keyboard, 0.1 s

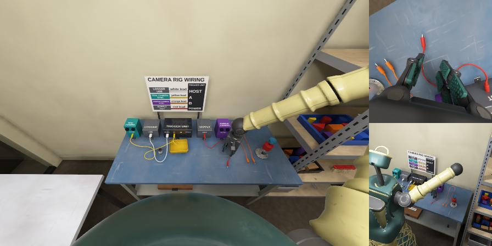R 287 693 430, 0 100 1, -77 0 64, 40. Base. Camera 781, 0 72 70, 100 0 0

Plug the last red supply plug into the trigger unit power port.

> a1 f1 s5 i1 q7
